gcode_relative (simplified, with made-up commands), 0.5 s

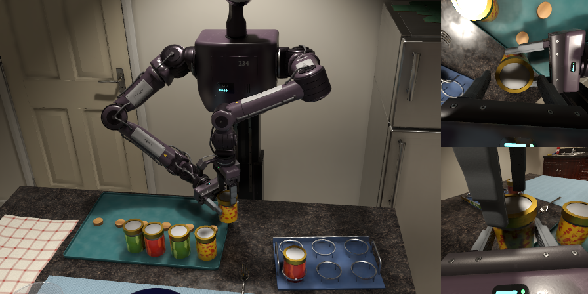R 402 -2 103, 63 74 -21, 76 -65 0, 63. L 403 -1 160, 0 0 -100, -84 -55 0, 82. Base. Camera 1720 225 1101, -85 -16 -49, -16 99 -4

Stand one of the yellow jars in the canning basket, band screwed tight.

T1 G91 G1 X0.0 Y0.0 Z0.0 A0.0 B0.0 C0.0 S49.8
T2 G91 G1 X0.0 Y0.3 Z-13.6
